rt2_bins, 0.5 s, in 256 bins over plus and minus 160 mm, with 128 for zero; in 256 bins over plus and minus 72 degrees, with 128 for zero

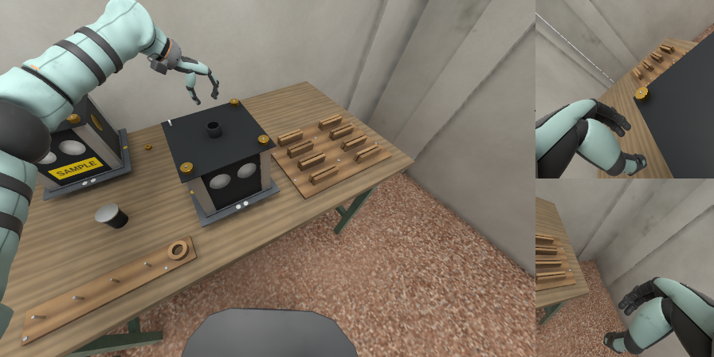R 443 -417 1122, 0 0 -100, 82 -57 0, 36, tips 12 15 104, 17 64 105, 4 64 105. L 683 197 1001, -3 -3 -100, -64 77 0, 37, tips 13 -14 105, 17 -64 105, 3 -64 105. Base. Head 2 42. Camera 177 3 1299, 60 2 -80, 3 -100 -1

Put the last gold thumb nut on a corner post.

0 128 128 128 128 128 128 142 128 128 128 128 128 128 128 128 128 137 205 88 124 132 188 135 128 128 128 128 128 128 128 128 128 128 128 128 128 128
